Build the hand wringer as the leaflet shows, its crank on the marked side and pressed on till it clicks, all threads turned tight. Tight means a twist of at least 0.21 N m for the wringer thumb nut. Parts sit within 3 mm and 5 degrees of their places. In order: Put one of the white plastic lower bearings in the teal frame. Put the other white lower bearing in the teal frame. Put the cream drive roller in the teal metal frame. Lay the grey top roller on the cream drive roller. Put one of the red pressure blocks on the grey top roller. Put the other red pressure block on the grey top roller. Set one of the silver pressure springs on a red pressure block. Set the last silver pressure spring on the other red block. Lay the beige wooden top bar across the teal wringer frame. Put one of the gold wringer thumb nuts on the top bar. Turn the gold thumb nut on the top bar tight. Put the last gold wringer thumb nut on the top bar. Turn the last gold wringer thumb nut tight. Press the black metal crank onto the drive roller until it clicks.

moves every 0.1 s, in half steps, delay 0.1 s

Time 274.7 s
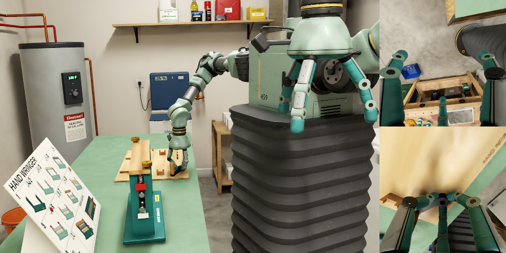C513 R481628616500600500600500505016t500483646i514508646m487508646e520519647 L546527388500600500461500592142t500582647i571459647m429459647e616463390

R503490500m524486483
R503476500i475485483
R503444500t500520489
R503402500
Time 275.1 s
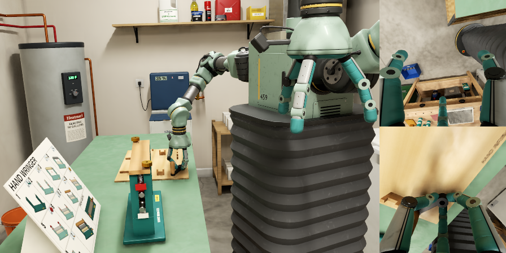C513 R481625616500600500600500505016t500483646i514508646m487508646e522518647 L546527388500600500461500592142t500582647i571459647m429459647e616463390

R500364500497502500500
R497342497494506501500t500523486i472483479m527483479e584474517
R489348491485522496500t500526484i469481475m529482475
R475372480472542493500t500528482i467480472m532480472
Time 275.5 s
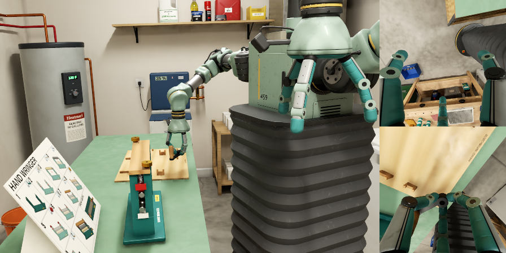C513 R480607616500600499600500503016t500483646i514508646m488508646e531515650 L546527388500600500461500592142t500582647i571459647m429459647e616463390

R463402470462562487500
R452426464455574482500
R450440460452578477500
R450448460451578471500e473522496 Le500498500
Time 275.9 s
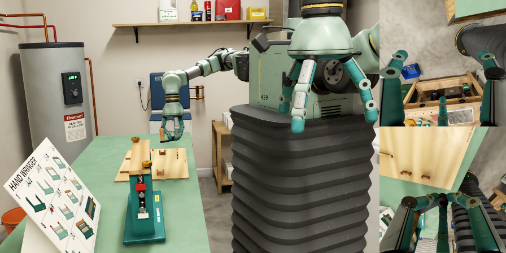C513 R475592611503598479596491473015t500483646i514508646m488508646e536515650 L546527388500600500461500592142t500582647i571459647m429459647e616463390

R453450457451576465500
R454450455452576461500
R455450453454572455500
R458452453455570451500
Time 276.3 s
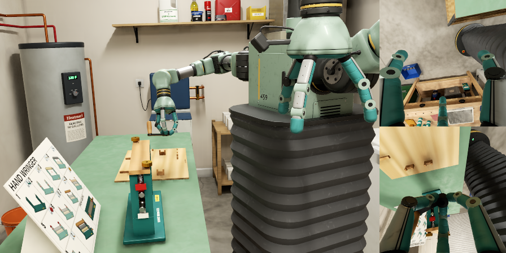C513 R466583603507586450569460440015t500483646i514508646m488508646e529518649 L546527388500600500461500592142t500582647i571459647m429459647e616463390

R458452450456566446500
R461454450457564442500
R461454450457560439500
R463454450456556433500i467479472m531479472
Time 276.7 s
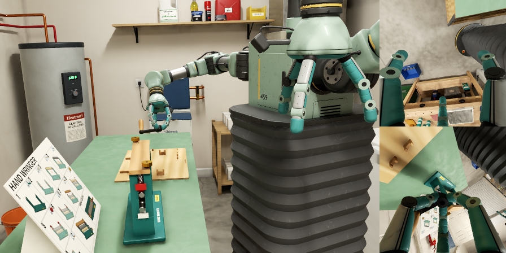C513 R460576594509570429530430435015t500483646i514508646m488508646e522518647 L546527388500600500461500592142t500582647i571459647m429459647e616463390

R465452448456550431500
R468454448457546426500
R469454446458540425500
R472454446459536420500
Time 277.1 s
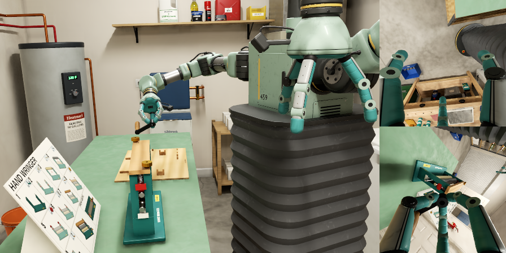C513 R454569586511547412483414452015t500483646i514508646m488508646e514519645 L546527388500600500461500592142t500582647i571459647m429459647e616463390

R472454446460530419500
R474454446460526416500
R476462447460520416500
R477476445458514415500
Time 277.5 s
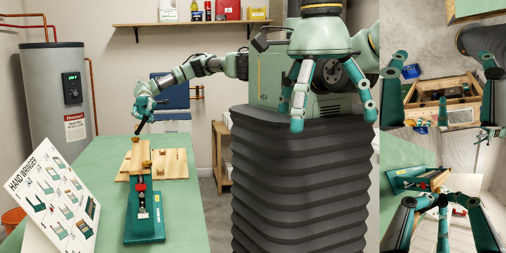C513 R450561577513521403440424475015t500483646i514508646m488508646e507519641 L546527388500600500461500592142t500582647i571459647m429459647e616463390

R481516454464510427500
R488572467475506449500e419532447
R494614482487502471500i468479473m530479473e418548439
R498628493494502488500
